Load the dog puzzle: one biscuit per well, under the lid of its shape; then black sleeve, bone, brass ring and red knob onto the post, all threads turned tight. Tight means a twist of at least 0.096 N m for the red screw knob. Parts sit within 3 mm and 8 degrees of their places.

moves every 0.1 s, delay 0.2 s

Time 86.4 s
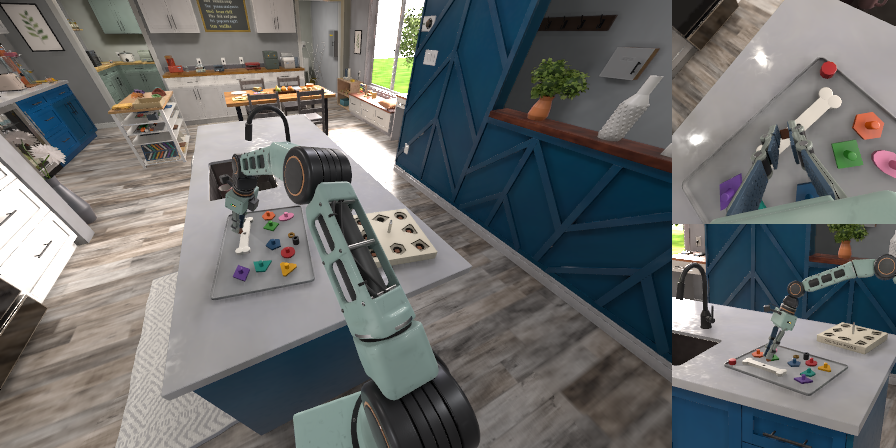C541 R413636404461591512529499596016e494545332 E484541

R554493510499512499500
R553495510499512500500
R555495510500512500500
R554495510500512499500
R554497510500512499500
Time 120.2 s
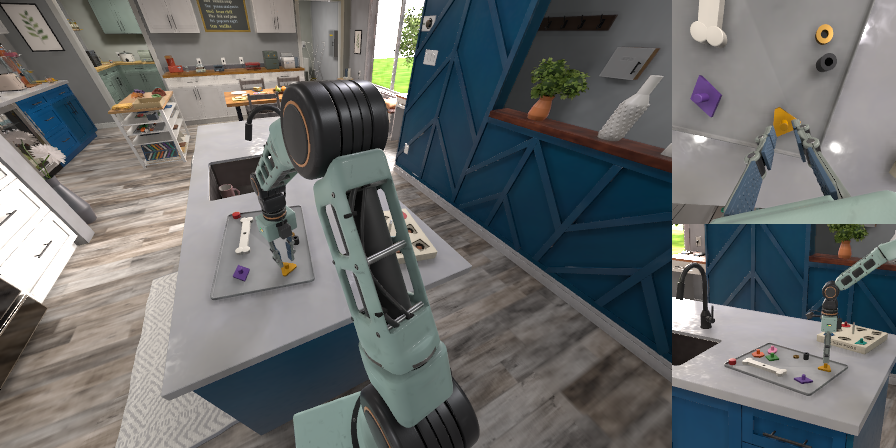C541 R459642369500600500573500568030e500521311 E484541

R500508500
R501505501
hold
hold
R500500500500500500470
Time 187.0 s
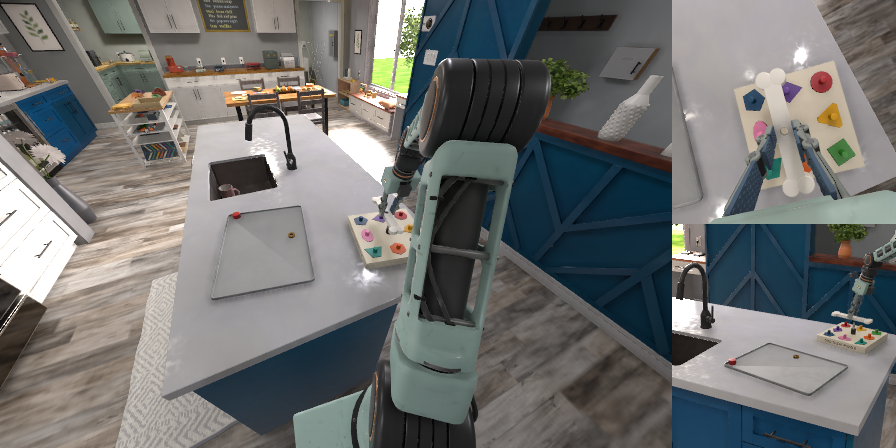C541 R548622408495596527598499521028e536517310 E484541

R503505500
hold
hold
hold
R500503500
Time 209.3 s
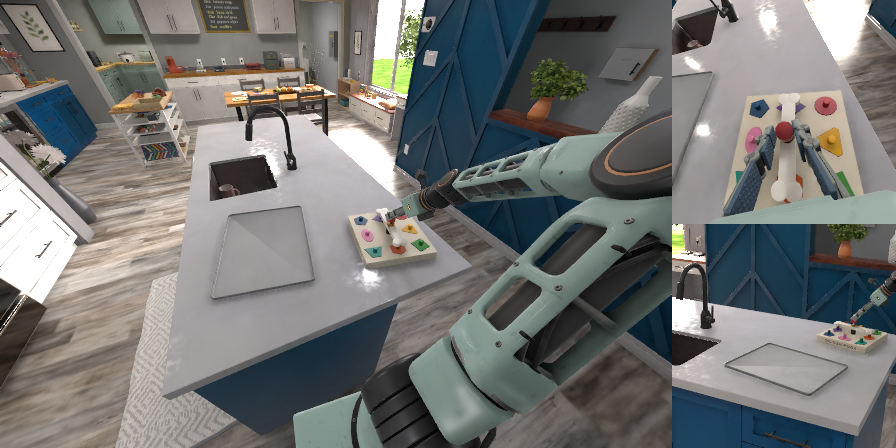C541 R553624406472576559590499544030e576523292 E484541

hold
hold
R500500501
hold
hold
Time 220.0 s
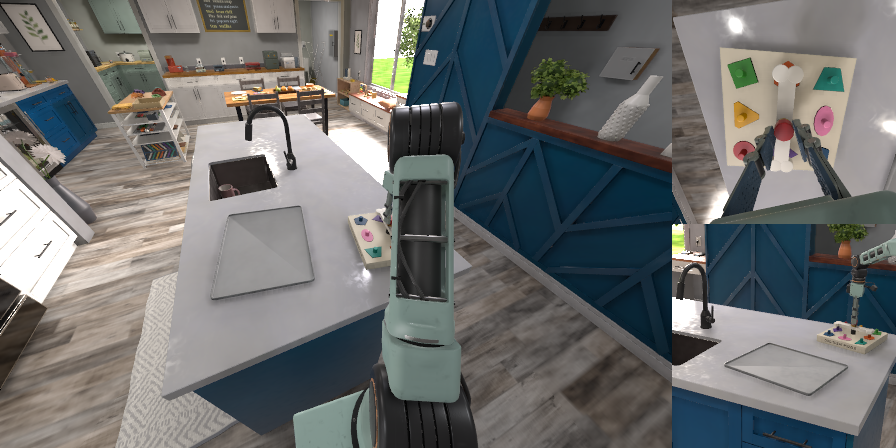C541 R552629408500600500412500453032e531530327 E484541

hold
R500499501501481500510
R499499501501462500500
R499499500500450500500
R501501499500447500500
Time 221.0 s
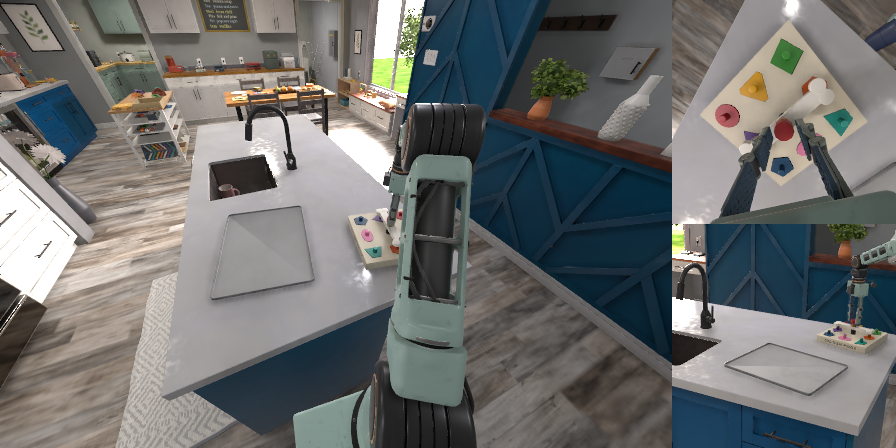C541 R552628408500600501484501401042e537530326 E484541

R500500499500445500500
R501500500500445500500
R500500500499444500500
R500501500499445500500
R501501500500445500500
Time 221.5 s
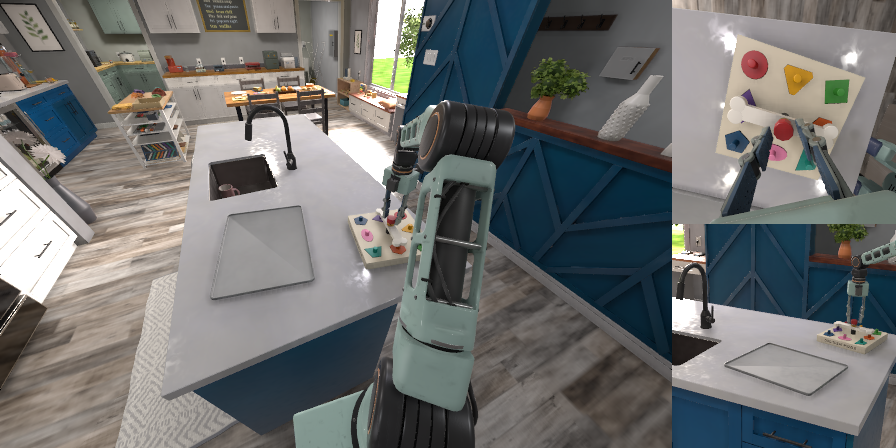C541 R552628408500600501584500445042e545530325 E484541

R501500500500445500500
R500500500500445500500e516504498
R500500501500445500500
R500500500500444500500
R499500500500444500500
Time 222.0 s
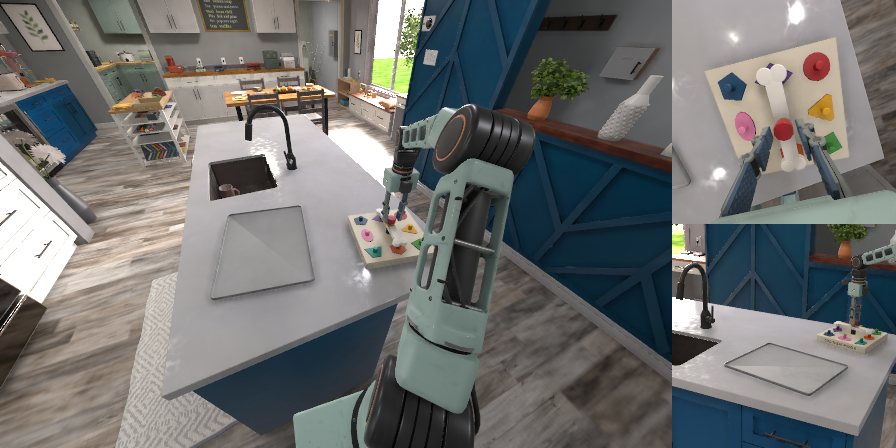C541 R552628408500600500590500544042e553532324 E484541

R499500500500445500500
R500501501500445500500
R500501501500445500500
R500500500500445500500e515508499
R500500499500445500500
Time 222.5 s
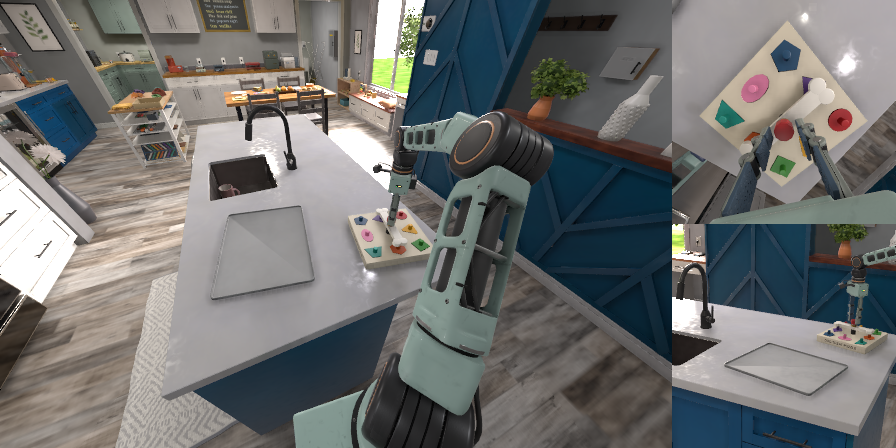C541 R552628408500600500517500599042e558535324 E484541

R500500500500446500500
R499500500500447500500
R499500500500456500500
R500500500500468500500
R500501500500480500500
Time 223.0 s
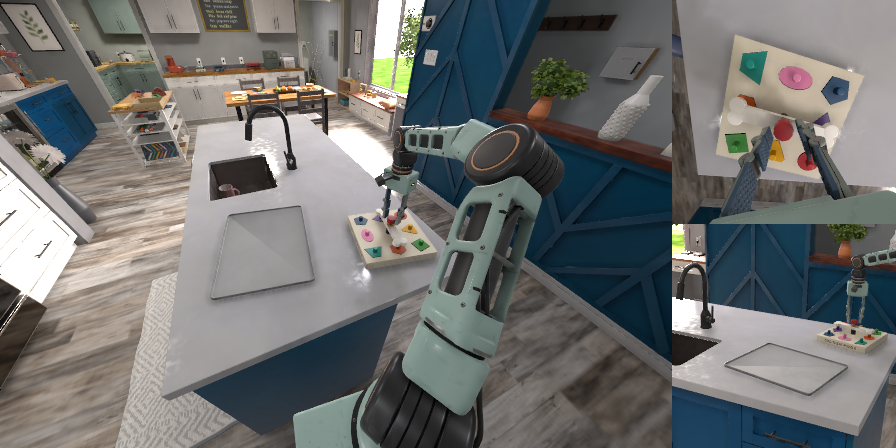C541 R552628408500600500419500559042e566539324 E484541

R500500500500493500489
R500500500500516500500
R500500500500537500500e494495500
R499500500500551500500
R500500500500556500497
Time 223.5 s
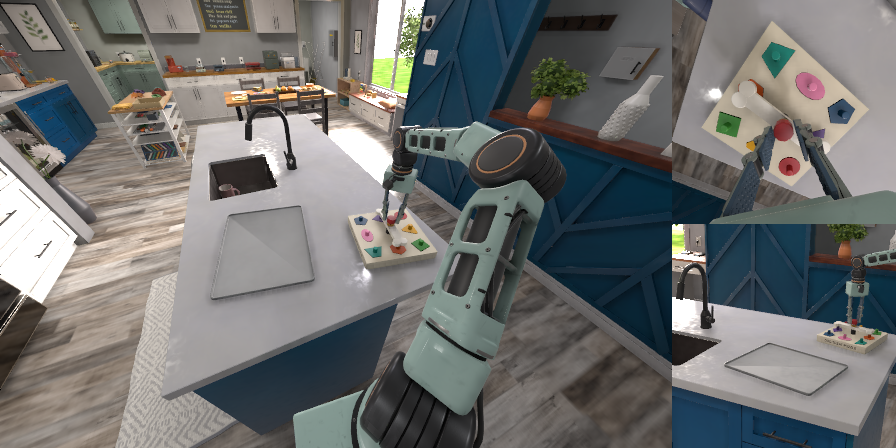C541 R552628408500600500412500547032e566539324 E484541

R500500500500558500500
R500500500500557500496
R500500500500558500508e488494500
R500500500500558500500
R500500500500559500500
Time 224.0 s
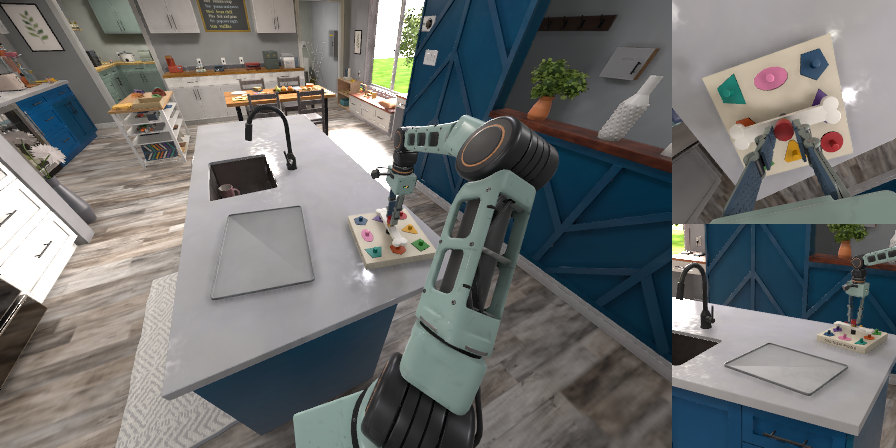C541 R552628408500600500494500600032e559535324 E484541

R500500500500558500500
R500500500500557500500
R500500500500558500500
R500500500500558500500e489496501
R500500500500558500500
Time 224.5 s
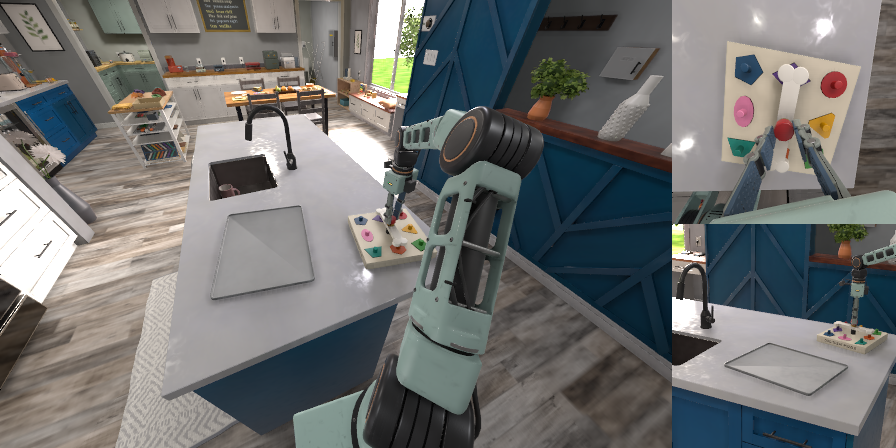C541 R552628408500600501591500542032e550531324 E484541

R500500500500558500500
R500500500500558500500
R500500500500557500500
R500500500500558500500
R500500500500558500500
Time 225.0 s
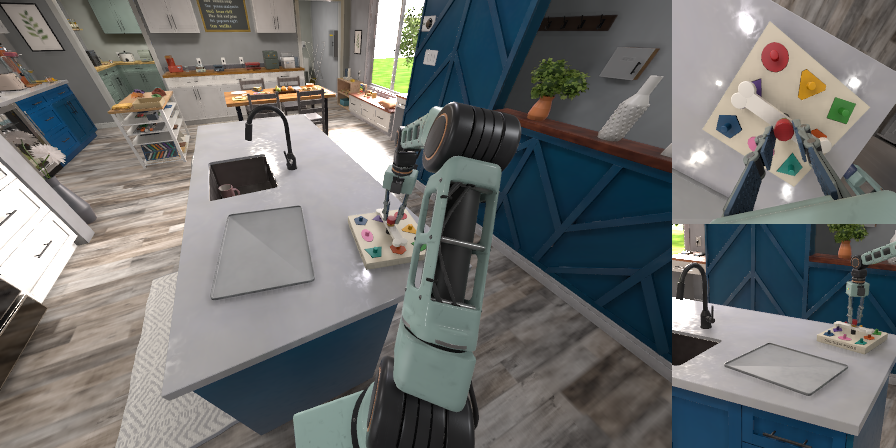C541 R552629408500600501585500448032e545530325 E484541

R500500500500558500500e490499501
R500500500500558500500
R500500500500558501500
R500500500500558500500
R500500500500558500500
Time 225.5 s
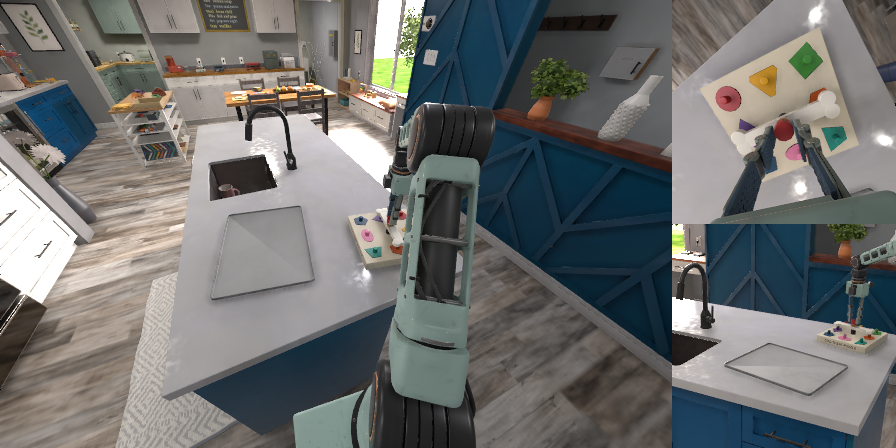C541 R552629408500600500483500402032e537530326 E484541

R500500501500558500500
R500500501500557500500
R500500501500546499500
R500500501500534500500
R500499501500519500500
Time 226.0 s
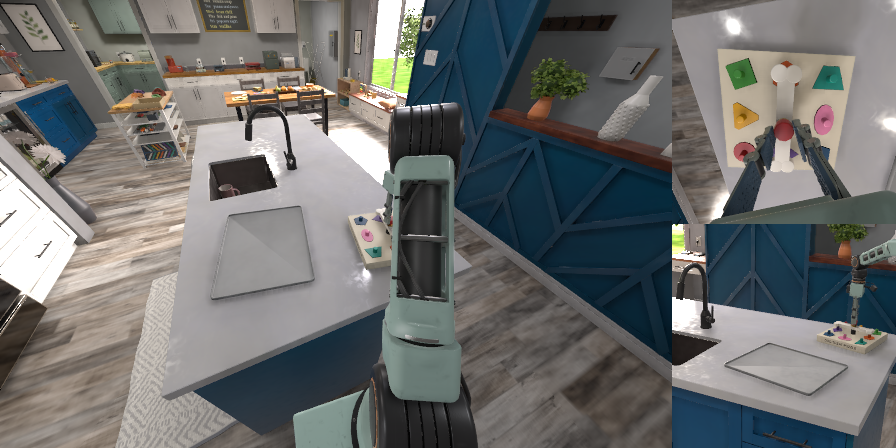C541 R552629408500600500406500467032e529531328 E484541

hold
hold
hold
R500500501501480500510
R500500501501460500500e512497496
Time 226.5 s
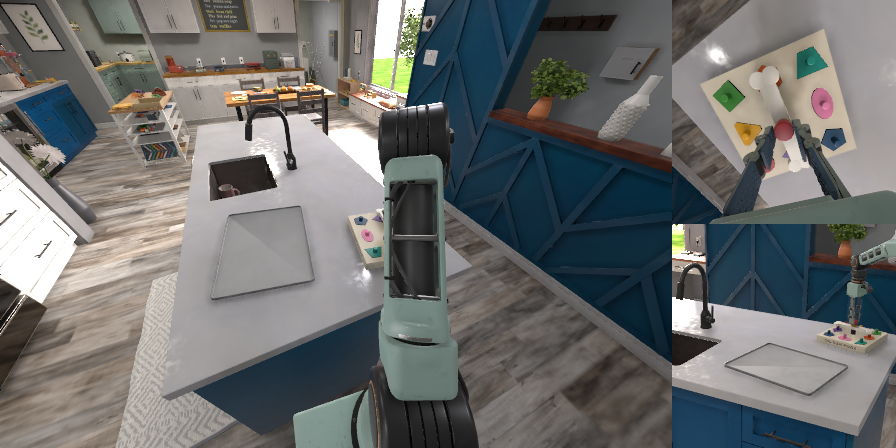C541 R552629408500600500400500490032e528531328 E484541

R500500500500449500500
R500500499500444499500
R500500499500443499500
R500500499500443500500
R500500500500443500500
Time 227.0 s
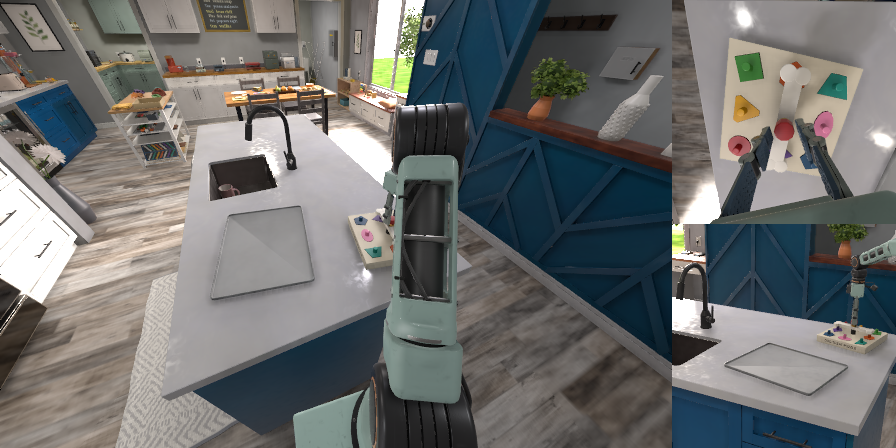C541 R552629408501600501439501421042e534530327 E484541

R500500500500443500500e516500497
R500500499500443500500
R501500499500443500500
R500500500500443500500
R500500500499443499500
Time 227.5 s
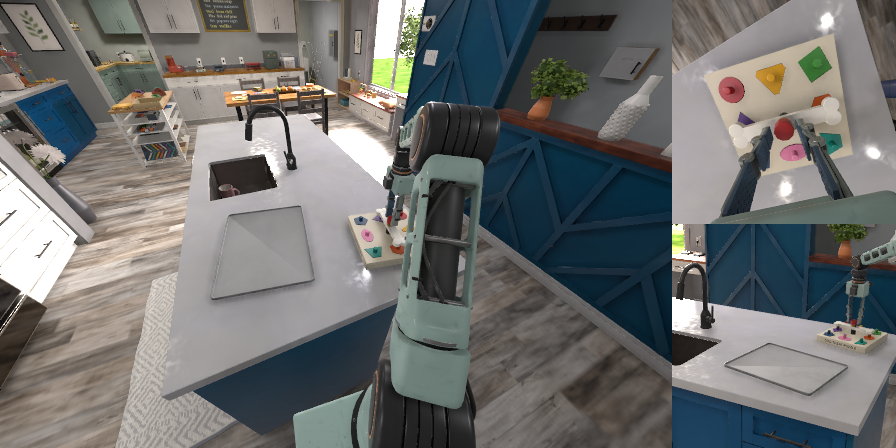C541 R552629408500600501530501405042e541530325 E484541

R501501500500443499500
R500501500500443500500
R500500500500444500500e517505499
R500500501500442500500
R501500500500442500500
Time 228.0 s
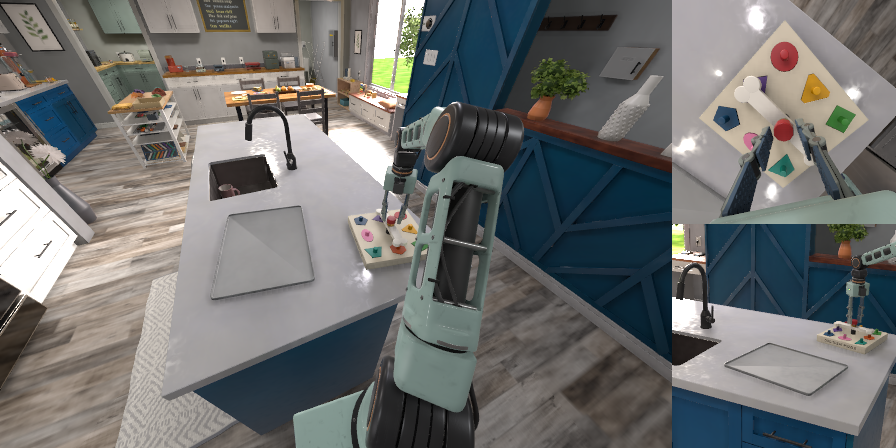C541 R552629408501600501598500481042e547531325 E484541

R500500500500442500500
R499500500500443500500
R500500501500444500500
R500500500500443499500
R500501500500442499500
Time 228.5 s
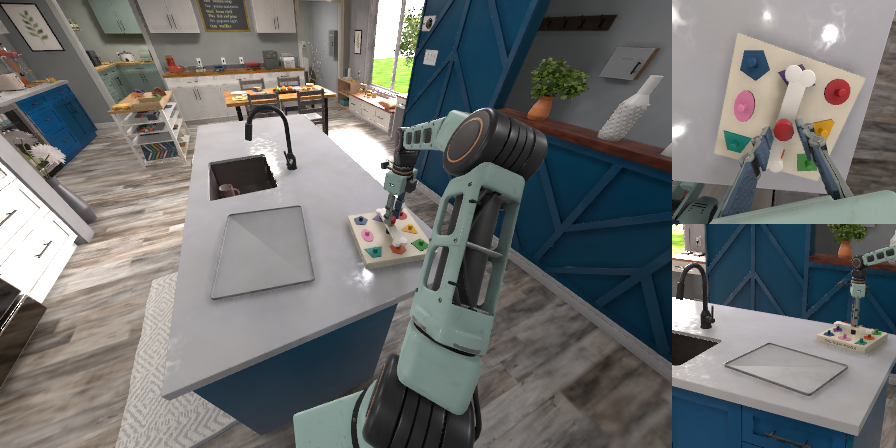C541 R552628408500600501555499584042e556534324 E484541

R499500500500442500500e516509500
R500500501500442500500
R500501500500443500500
R499500500500445500500
R499500500500454500500
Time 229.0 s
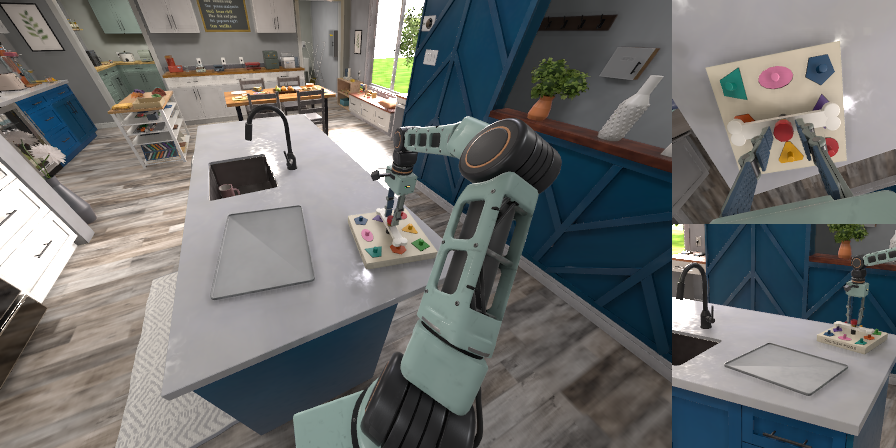C541 R552629409500600501461499592042e562537324 E484541

R500500500500467500500
R500501500500480500500
R500500500500494500489
R500500500500516500500
R500500500500537500500e494495500
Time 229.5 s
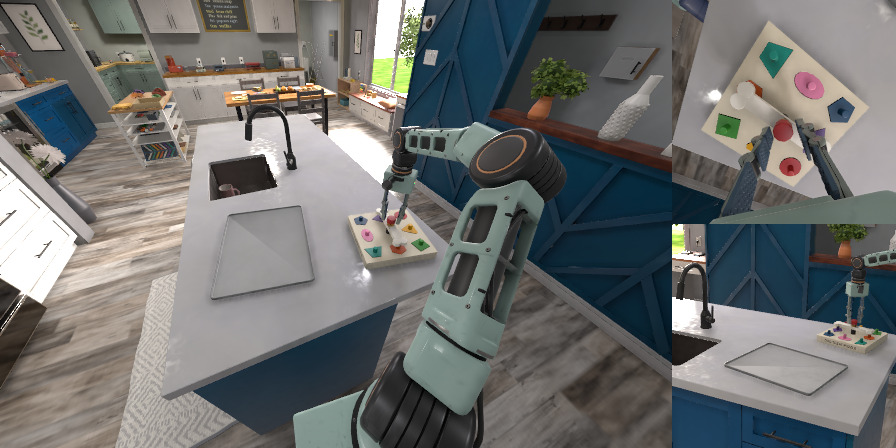C541 R552629409500600501408500540042e567540324 E484541

R499500500500550500500
R499500500500555500500
R500500500500558500500
R500500500500558500500
R500500500500559500500
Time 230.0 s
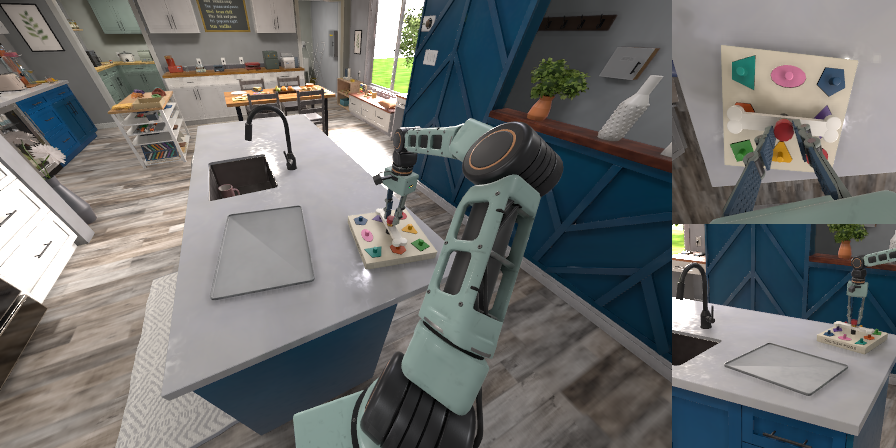C541 R552629408500600501464500593032e561536324 E484541

R500500500500559500500e489494501
R500500500500557500500
R500499500500558500500
R500499500500558500500
R500499500500558500500
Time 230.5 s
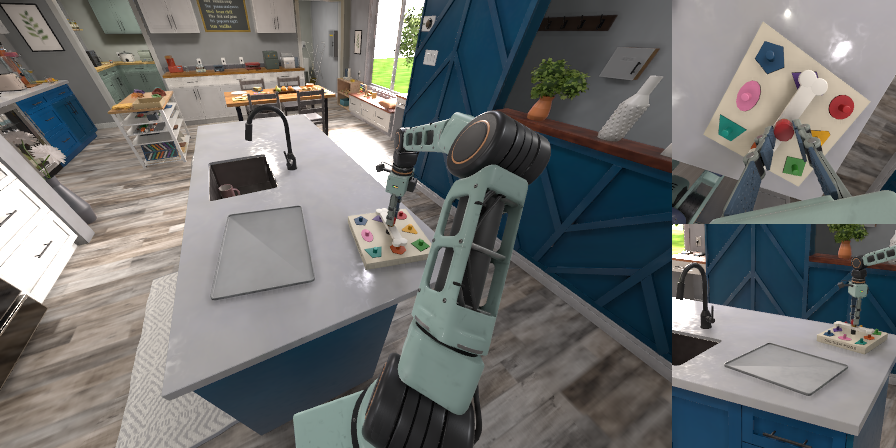C541 R552629408500600500566499575032e554533324 E484541

R500499500500558500500
R500499500500559500500
R500499500500558500500e489498501
R500499500500558500500
R500499500500557500500
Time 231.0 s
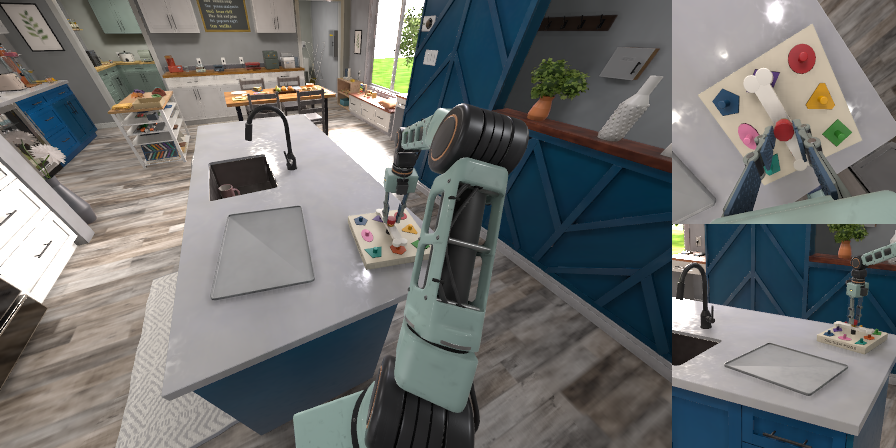C541 R552629408500600500597500475032e546531325 E484541

R500499500500558500500
R500499500500558500500
R500499500500558500500
R500499500500558500500
R500499500500558500500e489499501
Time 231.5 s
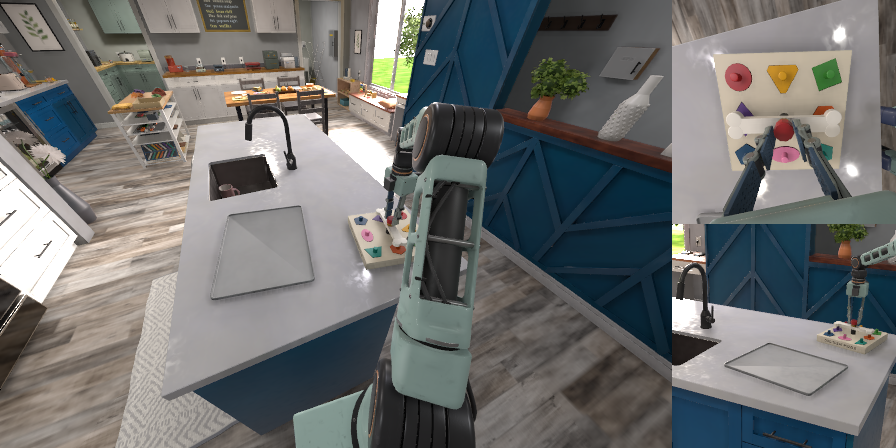C541 R552629408500600500523500403032e539530326 E484541

R500499500500558500500
R500499500500559500500
R500499501500558500500
R500499501500555500500
R500499501500546500500
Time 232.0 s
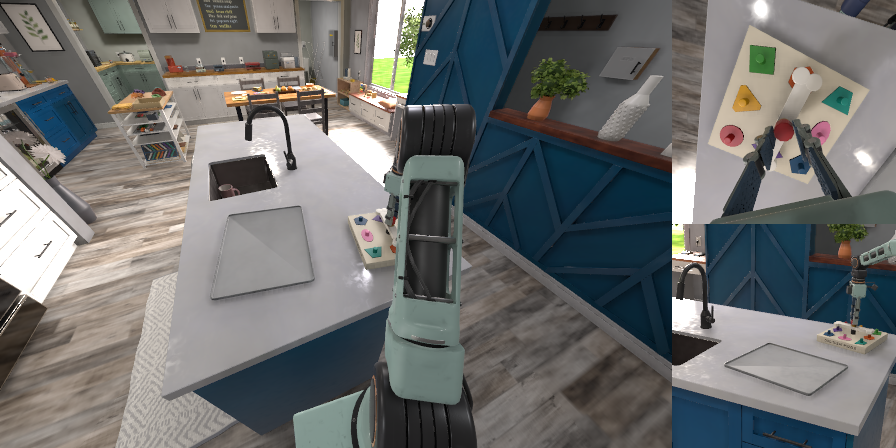C541 R552629408500600500432500427032e533530327 E484541

R500499501500534499500
R500499501500518499500
hold
hold
R500499500501480500510
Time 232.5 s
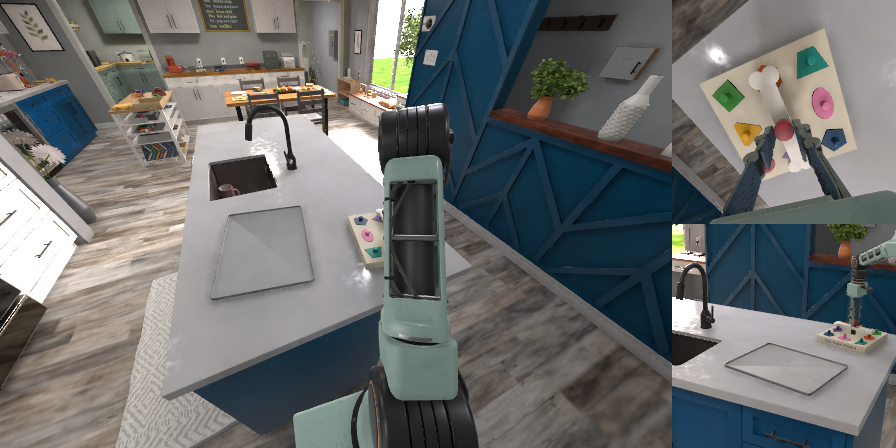C541 R552629408500600500400500492032e528531328 E484541

R500499500501460500500
R500500500500449500500e515498496
R499501499500444500500
R500500499500443500500
R500500499500443499500
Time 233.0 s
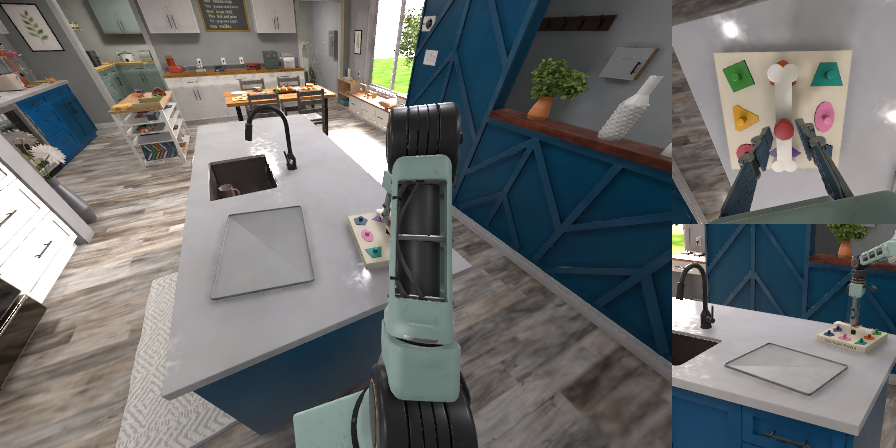C541 R552629408500600501422501438043e533530327 E484541

R500500500500443499500
R500501499500442500500
R501500499500443500500
R501500500500443500500e516502498
R500500500499443500500
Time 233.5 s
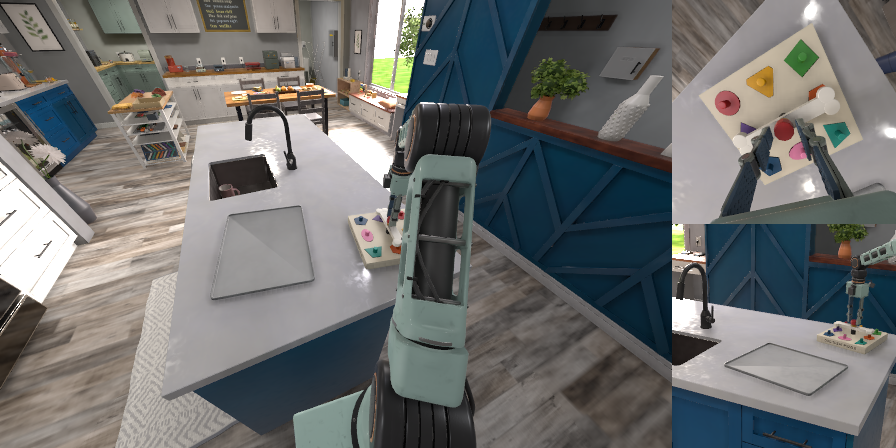C541 R552629408500600501507501400043e538530326 E484541

R501501500499443499500
R500500500500442500500
R500500500500443500500
R500500500500443500500e516503498
R500501500500443500500
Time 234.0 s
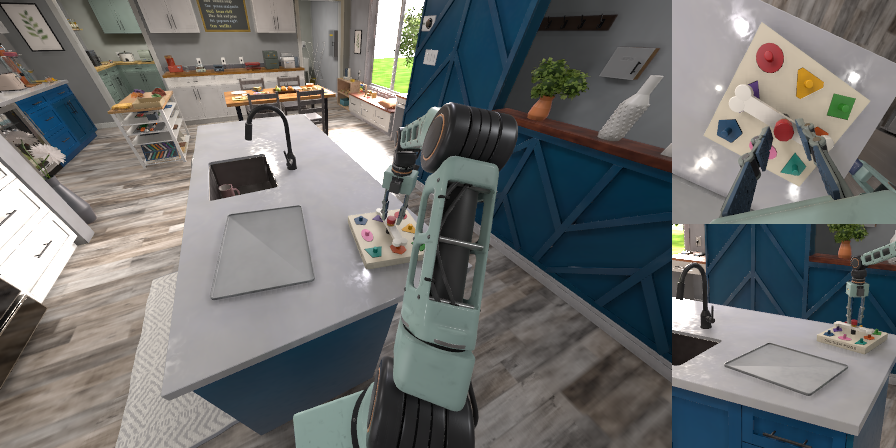C541 R552629408500600500592500460043e546531325 E484541

R501500500500442500500
R500500500500442500500
R499500501500442500500
R500500501500443500500
R500500500500444500500
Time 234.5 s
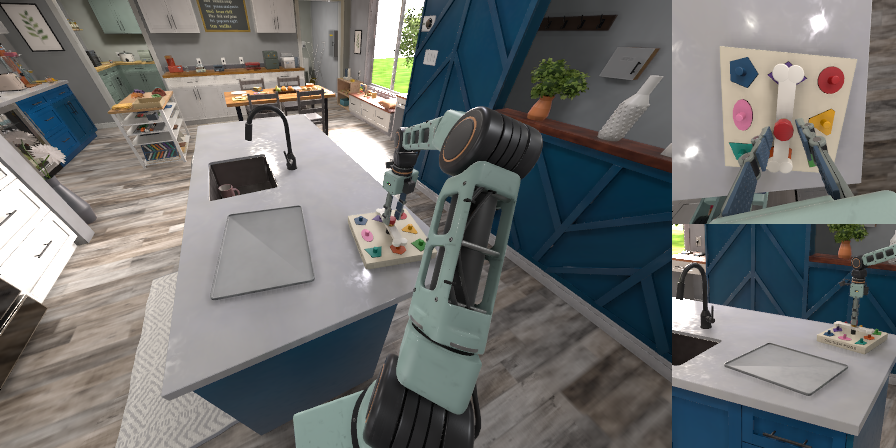C541 R553629408500600501571499570043e555533324 E484541

R500501500500442500500e516508499
R500500500500442500500
R500500500500442500500
R499500500500443500500
R499501500500444500500
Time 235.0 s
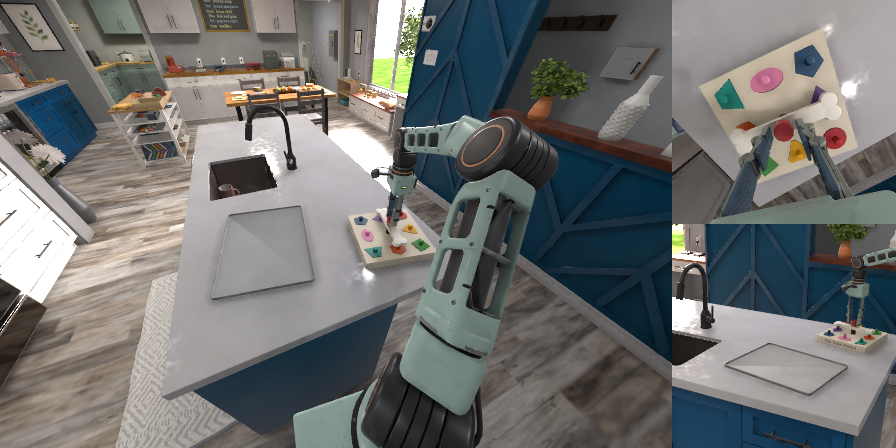C541 R552629408500600501482499598043e561536324 E484541

R500501500500454500500
R499500500500467500500e509506499
R499500500500480500500
R500500500500494500488
R500500500500517500500
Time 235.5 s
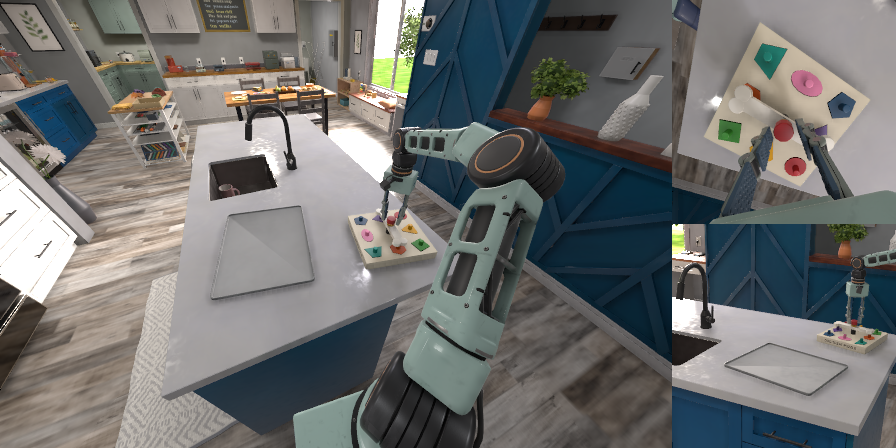C541 R552629409500600500410500543043e567541324 E484541

R500500500500537500500
R499500500500549500500
R500500500500555500500
R500500500500557500500e489493500
R500500500500558500500
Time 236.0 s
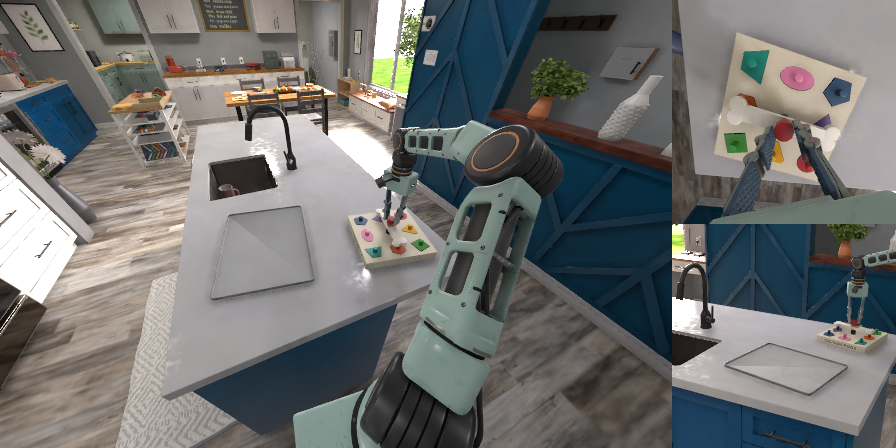C541 R552629408500600500437500578033e564538324 E484541

R500500500500559500500
R500500500500559500500
R500500500500558500500
R500500500500557500500
R500500500500557500500e489495501
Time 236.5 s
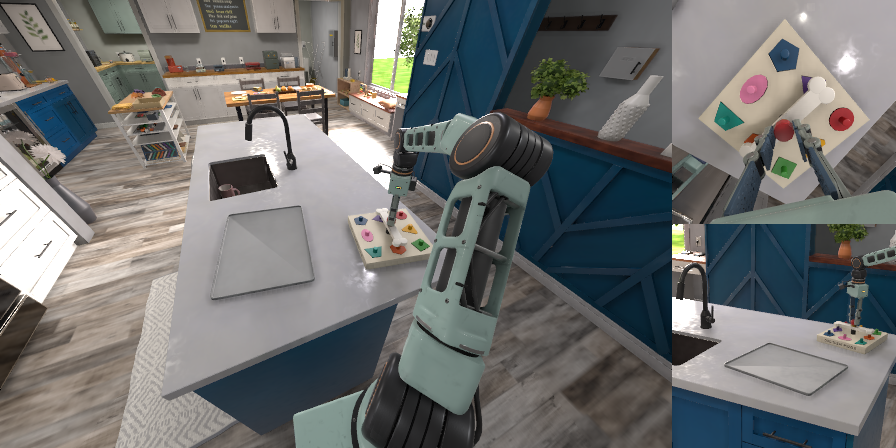C541 R552629408500600500540500592033e557534324 E484541

R500500500500558500500
R500500500500558500500
R500500500500557500500
R500499500500557500500
R500499500500558500500
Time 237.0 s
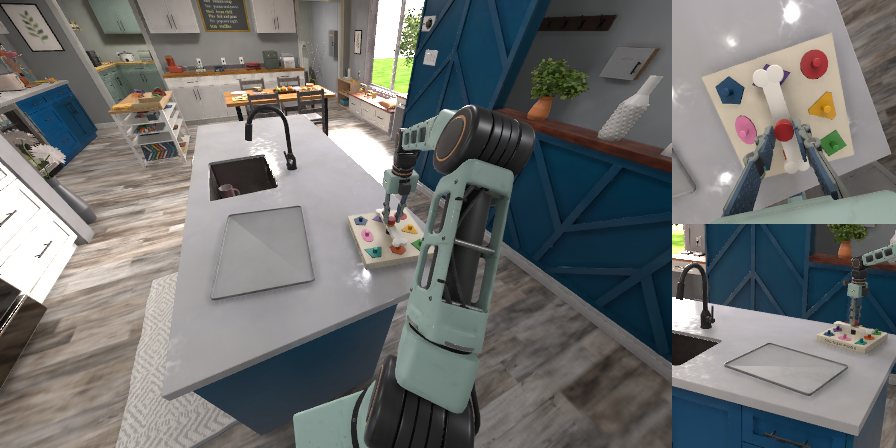C541 R552630408500600501600500496033e548531325 E484541

R500499500500558500500e489499502
R500499500500558500500
R500499500500558500500
R500499500500559500500
R500499500500558501500
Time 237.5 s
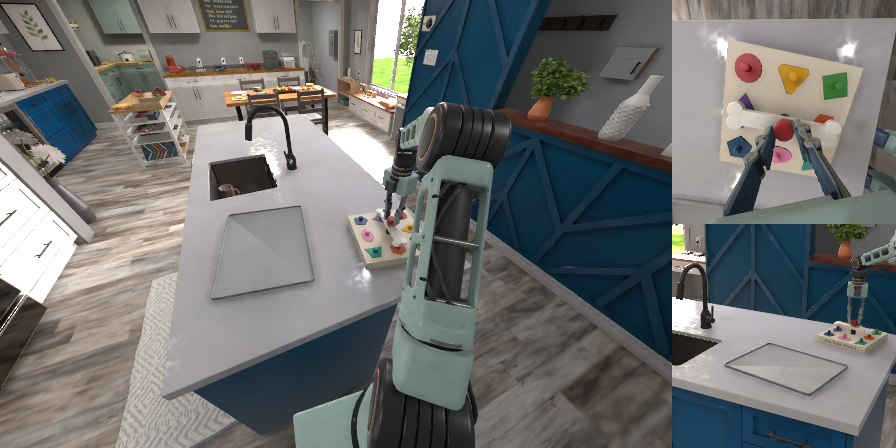C541 R552630408500600501544500410033e540530326 E484541

R500499500500558500500
R500499500500558500500
R500499500500558500500
R500499501500558500500e489501502
R500499501500556500500
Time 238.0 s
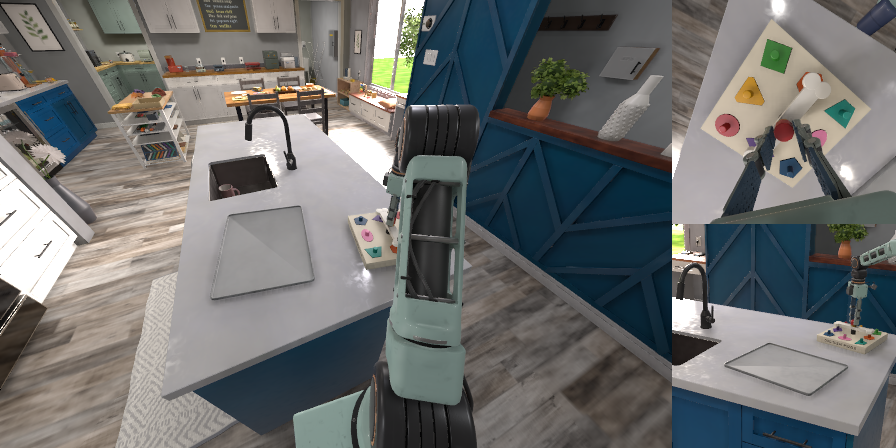C541 R552630408500600500440500420033e533530327 E484541

R500499501500546500500
R500499501500534500500
R500499501500519500500
hold
hold
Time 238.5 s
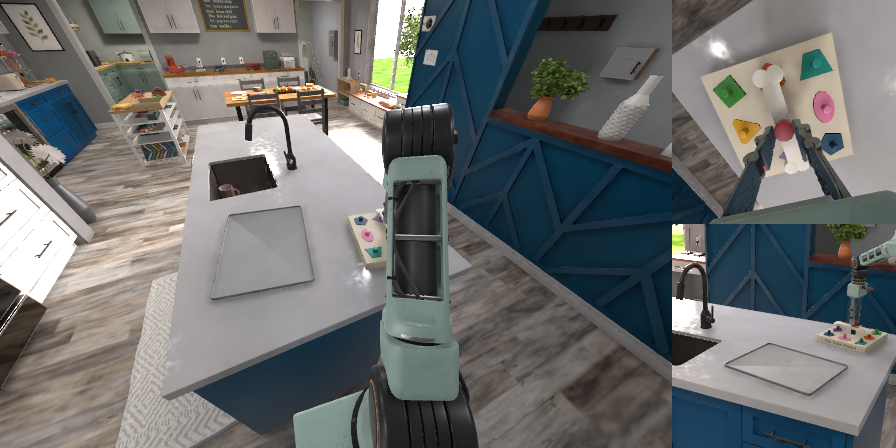C541 R552630408500600500401500487033e529531328 E484541

R500499501501480499510
R500499501501460499500
R500500500500448500500
R500501499499444500500
R500500499500442500500
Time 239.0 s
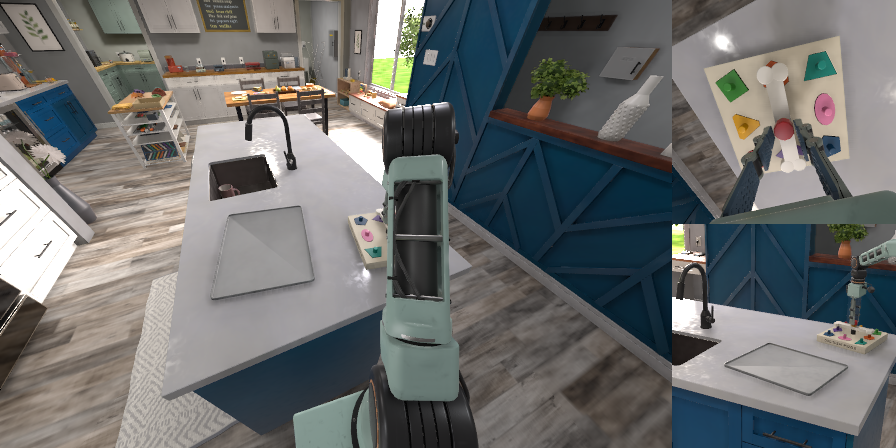C541 R552629409501600501406501465042e530530328 E484541

R500500499500443500500e516498496
R500500499500443500500
R500501500500443500500
R500500500500442500500
R500500499500443500500
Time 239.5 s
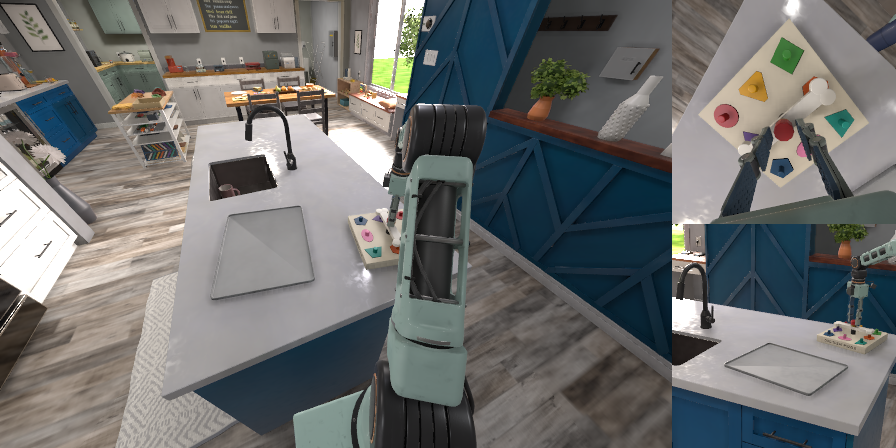C541 R552630408500600501485501401043e537530326 E484541

R501500499500443500500
R501501500500442499500e516503498
R500501500500443499500
R500500500500442500500
R500500500499443500500
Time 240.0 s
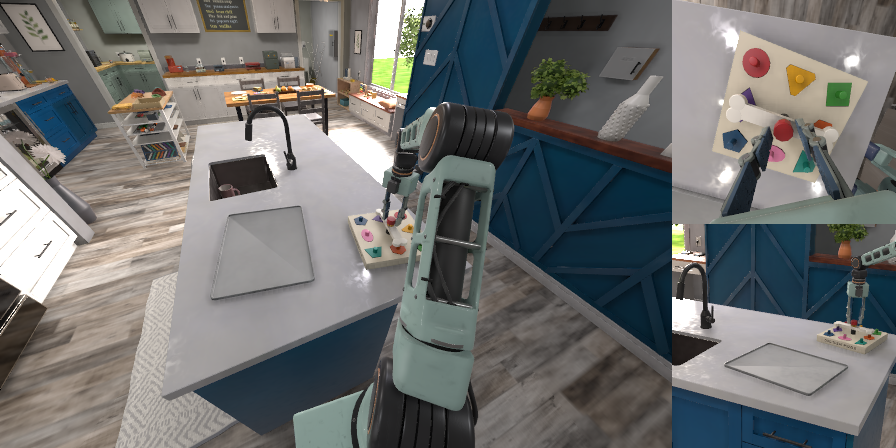C541 R552630408501600501580500441043e545530325 E484541

R501500500500443500500
R500500501500442500500
R500500500500443500500
R499501500500442500500
R500500500500442500500e516507499
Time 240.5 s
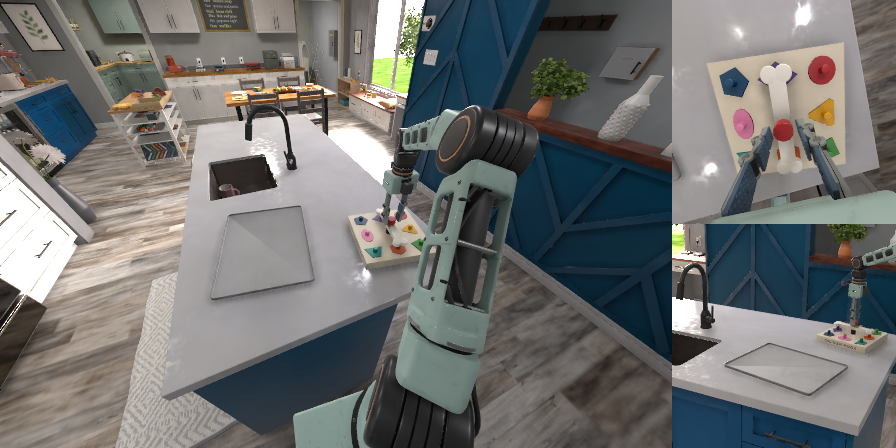C541 R552629408500600501590499543043e552532324 E484541

R500500500500443500500
R500500501500443500500
R499500501500442500500
R499500500500442500500
R500500500500442500500e515508499
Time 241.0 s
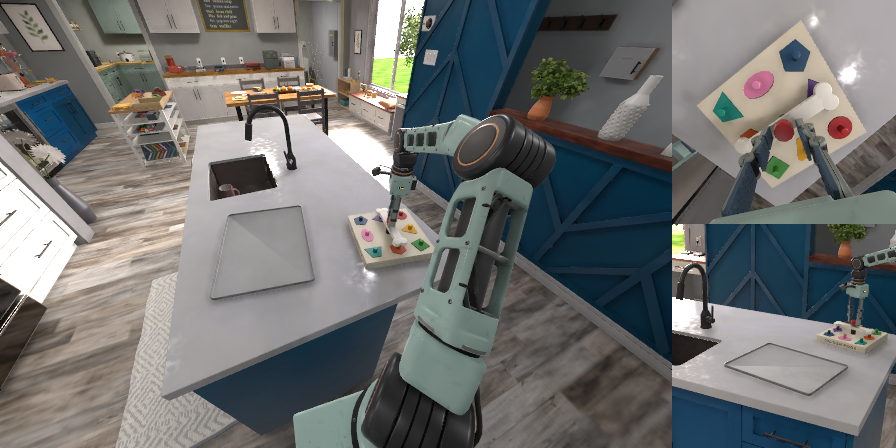C541 R552629409500600500493500600043e561536324 E484541

R500500500500444500500
R500501500500455500500
R499501500500466500500
R500500500500480500500
R500500500500494500488
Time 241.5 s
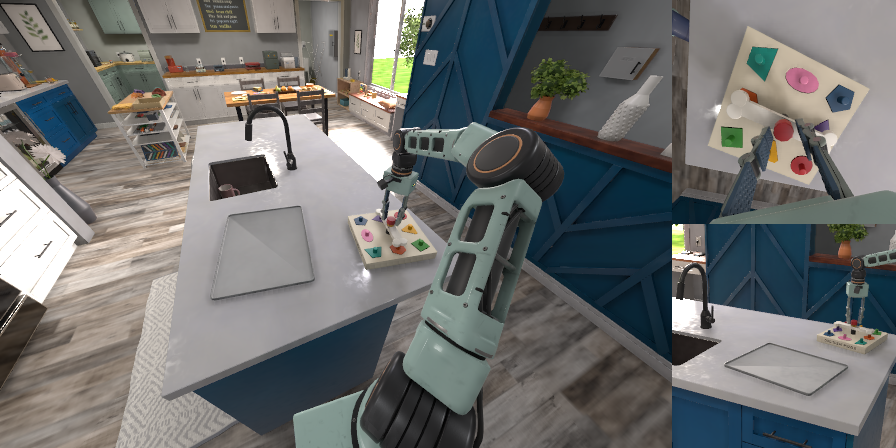C541 R552630408500600500417500556043e566540324 E484541

R500500500500516500500
R500500500500537500500
R500500500500550500500e491493499
R500500500501556500500
R500500500500558500500
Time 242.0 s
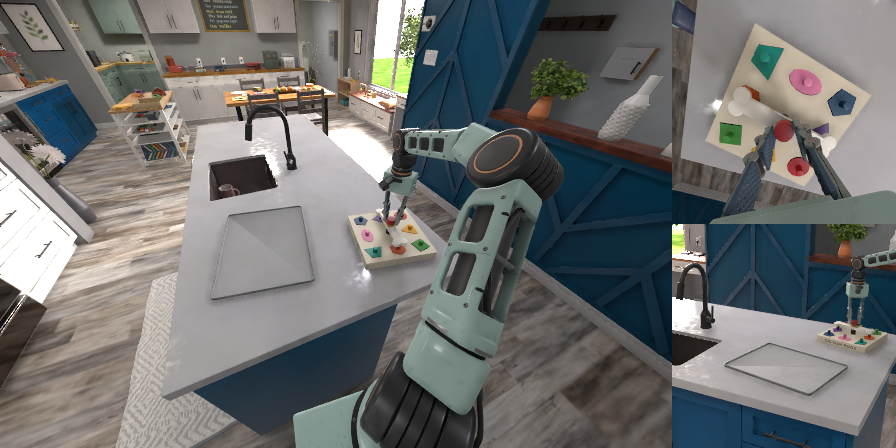C541 R552630408500600500422500563032e565539324 E484541

R500500500500558500500
R500500500500559500500
R500500500500557500500e488495500
R500500500500558500500
R500500500500557500500
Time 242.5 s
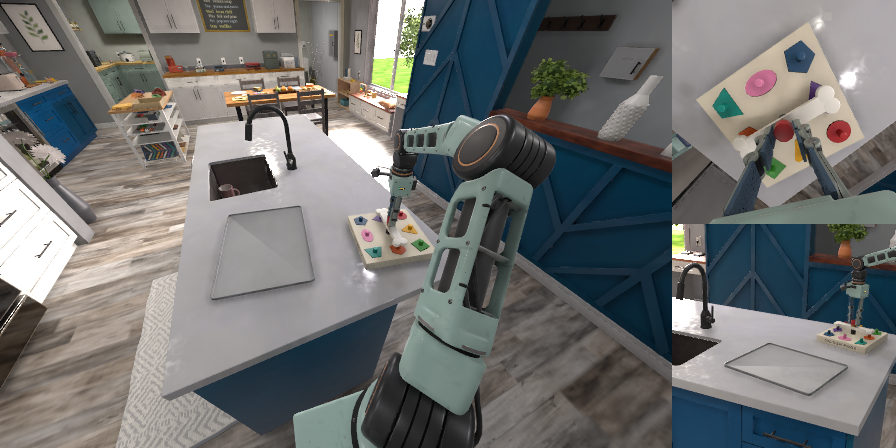C541 R552630408500600501529499596032e557534324 E484541

R500500500500558500500
R500500500500558500500
R500500500500559500500
R500500500500558500500e489497502
R500499500500558500500
